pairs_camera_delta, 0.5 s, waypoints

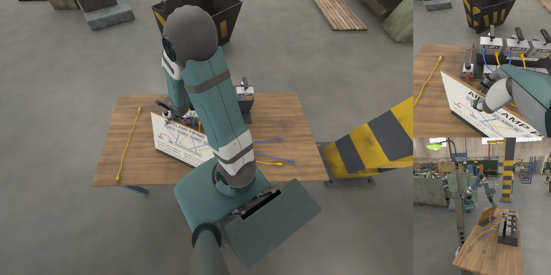R -202 -91 841, -56 54 63, 29 -59 76, 27, tips 15 26 124, 21 68 126, 4 67 125. Base. Head -30 63. Camera 1811, 0 -45 -89

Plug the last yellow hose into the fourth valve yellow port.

position x=+24 y=-42 z=-46 rotation rx=+0.0 ry=+1.5 rz=+3.3 grip=+1 thumb thumb_x=+0 thumb_y=+0 thumb_z=+0 index index_x=+0 index_y=-1 index_z=+0 | base forward=+0 left=+0 turn_left=+0.0 | head pan=+0.1 tilt=+0.0
